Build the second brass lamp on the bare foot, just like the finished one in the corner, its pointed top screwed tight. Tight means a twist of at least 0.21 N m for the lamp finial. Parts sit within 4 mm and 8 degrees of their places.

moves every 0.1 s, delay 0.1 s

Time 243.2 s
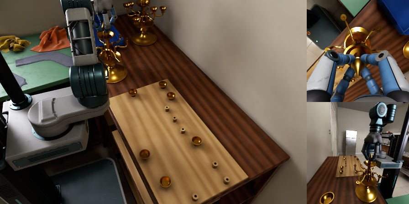C547 R440643509500600500596500528024t500478656i522500657m500521657r479500657e434587448

R499498500500553500500e500497499
R500498500500553500500e500498500
R500498500500553500500e500500501
R500498500500553500500e500500501
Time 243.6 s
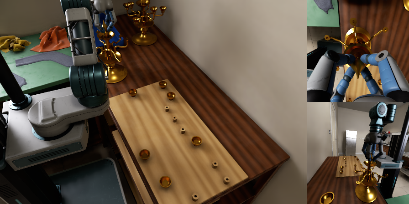C547 R440643509500600500588500452024t500478656i522500657m500521657r479500657e434586448

R500498500501548500500e500500499
R500498500501530500500
hold
Rt500525485i460501470m500459470r539501471
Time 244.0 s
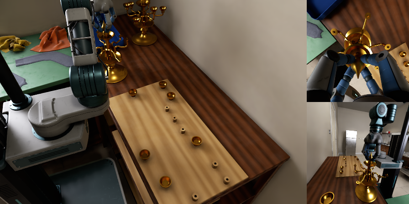C547 R440643509500600500557500418024t500478656i522500657m500521657r479500657e434586448

Rt500526484i458501469m500457468r541501469
hold
Rt500513494i478500488m500477488r522500488
Rt500499500i501500500m500501500r499500500
Rt500498500i502500500m500502500r498500500
R500498500t500496500i504500500m500504500r496500500
Rt500494500i506500499m500507499r494500499
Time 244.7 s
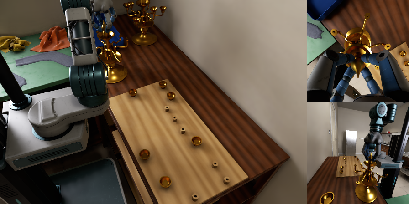C547 R440642509500600500558500418031t500475656i525500658m500525658r475500657e434586448

Rt500493501i506500500m500507500r493500500
Rt500496501i504500500m500505500r495500500
Rm500502500
R500500500500486500500
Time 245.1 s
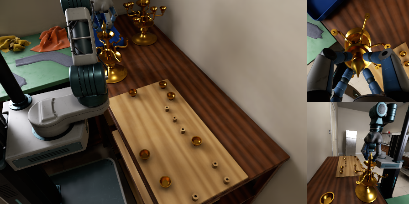C547 R440642509500600500558500418043t500469657i530500657m500531658r469500657e434586448

R500500500500465500500
R500500499500451500500
R500500499500446500500
R500500500500446501500
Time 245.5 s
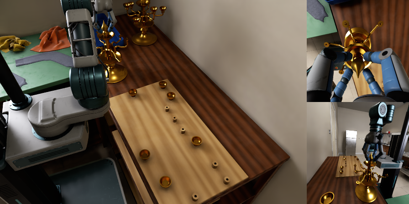C547 R440643509501600500595499468042t500469657i530500657m500531657r469500657e436586444

R500499500500447501500
R500499500500447500500
R500499500500446500500
R500499500500446501500
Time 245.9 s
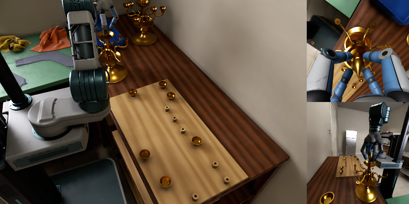C547 R440643509501600499589499546042t500469657i530500657m500531657r469500657e439585440

R501499500500447501500
R501499500500448501500
R500499500500450501500
R501499500500450501500
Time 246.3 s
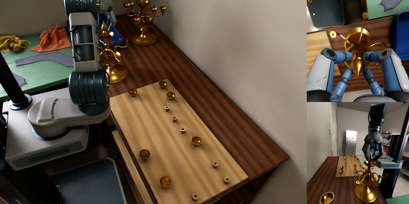C547 R440643509500600500523500597042t500469657i530500657m500531657r469500657e442586438

R501499500500449500500
R501499501500448500500
R500500501500447500500
R499501500500446500500
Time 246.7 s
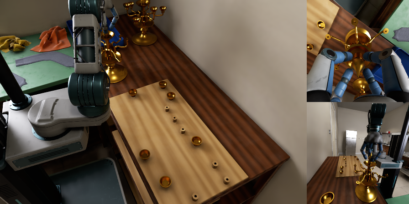C547 R440642509500600500456500590042t500469657i530500657m500531657r469500657e445588439

R499501499500446501500e497485496
R500500499500457501500
R499499499500477500500
Re495493499
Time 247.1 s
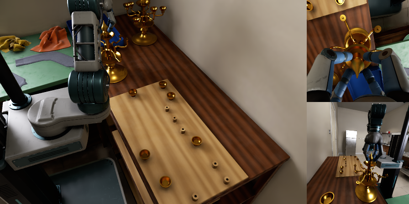C547 R440643509500600500413500549042t500469657i530500657m500531657r469500657e444584438

hold
hold
hold
hold
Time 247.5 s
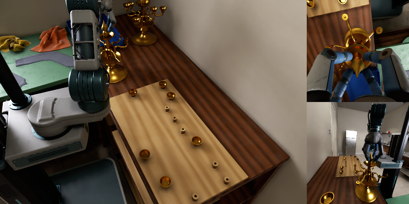C547 R440643509500600500413500549042t500469657i530500657m500531657r469500657e443582438

hold
hold
R500501500
hold
hold
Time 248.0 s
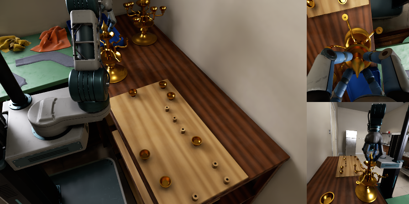C547 R440643509500600500413500550042t500469657i530500657m500531657r469500657e443582438

hold
Rt500505500i496500500m500495500r504500500
hold
Rt500505500i496500500m500495500r504500500
Rt500505500i496500500m500495500r504500500
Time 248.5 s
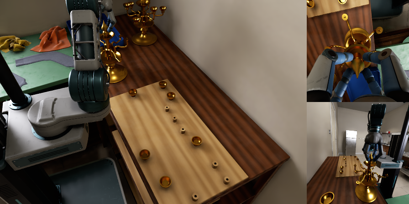C547 R440643509500600500413500550034t500474657i527500657m500527657r472500657e443582438

Rt500505500i496500500m500495500r504500500
Rt500501500i496500500m500495500r504500500
Rt500499500i496500500m500499500r504500500
R499500500500499500500t500502499i499500500m500498499r501500500
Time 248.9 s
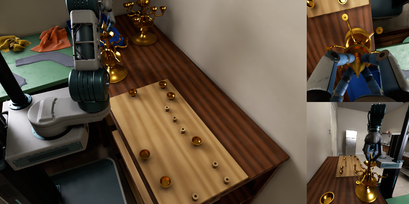C547 R440643509500600500413500550029t500475658i524500658m500524658r475500658e443582438

Rt500513494i485500492m500483491r516500492
Rt500525487i468500480m500466479r532500480
Rt500532479i457500467m500456466r544500467
Rt500531481i458500469m500457468
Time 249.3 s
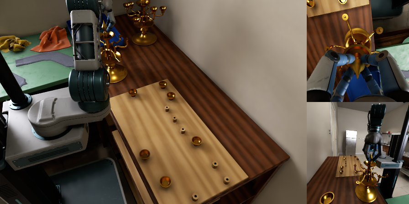C547 R440643509500600500413500549024t500478656i521500656m500521657r478500656e443582438

R500499500i459500469r542500469
R500500500
R500501500500509500500
R500501500500528500500e500502499
R500501500500543500500
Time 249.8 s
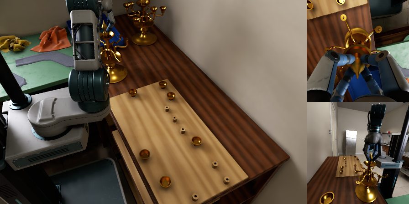C547 R440643509500600500423500564024t500478656i521500656m500521657r478500656e443582437

R500501500500548500500
R500501500500549500500
R500501500500548500500
R500501499500548500500
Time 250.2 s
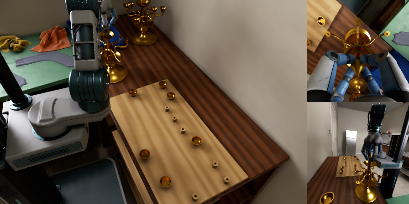C547 R440643509500600500483500599024t500478656i521500656m500521657r478500656e443582437

R500501500500549500500
R500501500500549500500
R500501499500548500500
R499501499500542500500
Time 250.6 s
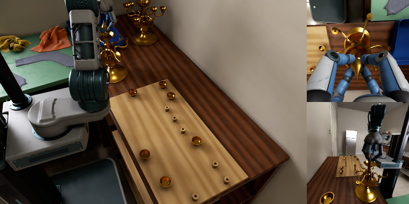C547 R440643510500600500552499586024t500478656i521500656m500521657r478500656e443582437

R499501499500530500500
R499501499500520500500
R499501499500517500500
R499501499499516500500
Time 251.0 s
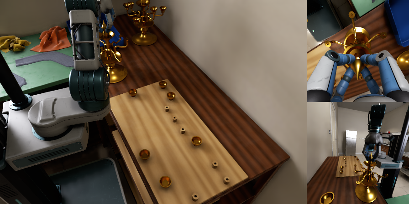C547 R440643510500600501579499561024t500478656i521500656m500521657r478500656e443581437

R499501499499516500500
R499501499500516500500
R499501499500516500500
R499501499500516500500
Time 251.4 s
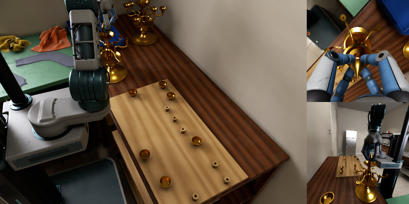C547 R440643510500600500591500540024t500478656i521500656m500521657r478500656e443582437

R499501499500516500500
R499501499500516500500
R499501499500516501500
R499501499500516501500
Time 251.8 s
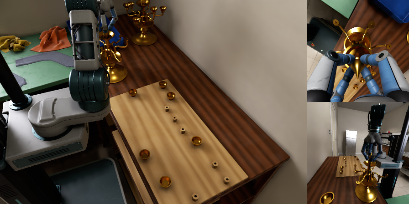C547 R440643510500600501599500515024t500478656i521500656m500521657r478500656e443582437

R499501499500516500500
R499501499499516500500
R499501499499516500500
R499501499500516500500
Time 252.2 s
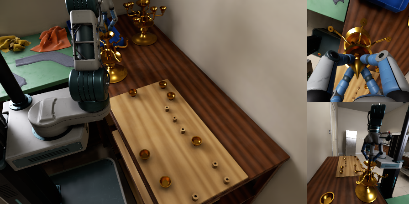C547 R440643510500600500600500494024t500478656i521500656m500521657r478500656e443582438

R499501499500516500500t500530482i459499469r542499468
R499501499500514500500
R498501499500510500500
R498501499500507500500e474523526
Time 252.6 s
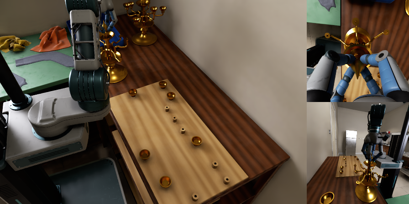C547 R440643510500600500597500475024t500478656i521500656m500521657r478500656e443582437

R498501499500506500500
R498501499500507501500
R497501498501508501500
R498501499500507500500
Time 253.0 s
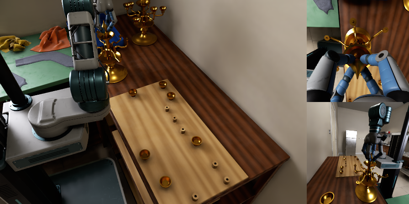C547 R440643510499600500594501467024t500478656i521500656m500521657r478500656e436588444

R498501499500506499500
R499501499499506500500
R499500499499505500500
R500500500500499500500
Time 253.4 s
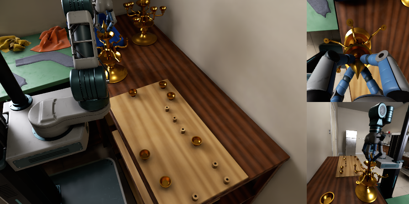C547 R440643510500600500592500460024t500478656i521500656m500521657r478500656e436587445

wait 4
Rt500521489i469499481m499468480r532499480
Rt500506497i490500495m500490495r510500495
Rt500499500i501500500m500501500r499500500
Rt500497500i503500500m500503500r497500500
Rt500495500i505500500m500506500r495500500
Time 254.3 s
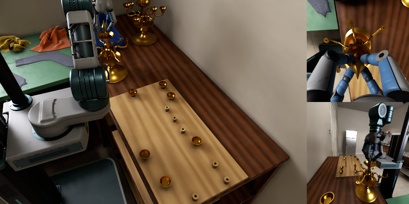C547 R440643510500600500593500462028t500476657i523500657m500523657r476500657e436587444

Rt500491500i509500500m500509500r491500500
Ri509500500m500509500
Rt500496501i506500501m500505501r496500501
Ri502500501
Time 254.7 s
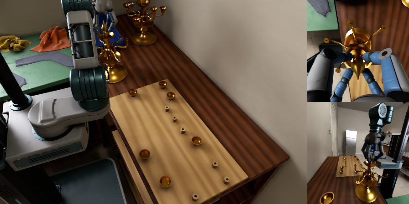C547 R440643510500600500593500462045t500468657i531500657m500532657r468500657e436587444

hold
R500499500
R500495500
R500491500
R500484500
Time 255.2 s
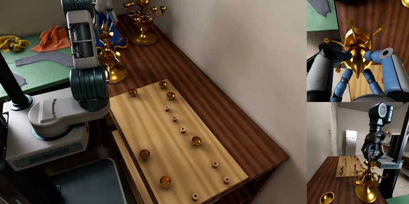C547 R440642510500600500593500462046t500468658i532500658m500533658r468500658e436585444

R500478499
R499477497
R498479495
R499480494
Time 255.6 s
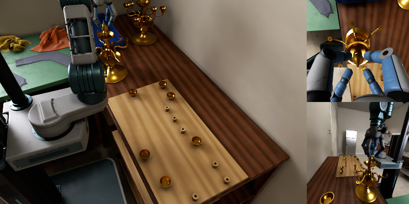C547 R440633509500600501593500462046t500468658i532500658m500533658r468500658e435576442

R500483496
R500488498e478487491
R499492496e471491491
R496494492e469494491
